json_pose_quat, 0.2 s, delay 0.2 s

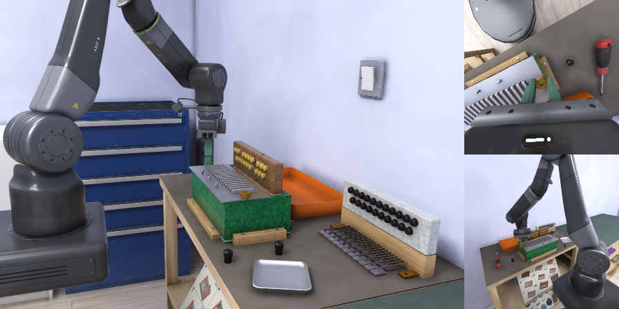R 453 155 113, 0 0 -100, 35 94 0, 22. Base. Camera 161 -893 387, 32 92 -23, 95 -32 1
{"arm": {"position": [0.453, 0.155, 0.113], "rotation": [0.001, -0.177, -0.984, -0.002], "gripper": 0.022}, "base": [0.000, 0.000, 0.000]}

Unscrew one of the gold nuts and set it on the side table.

{"arm": {"rotation": [0.001, 0.027, -1.000, -0.001], "gripper": 0.032}}
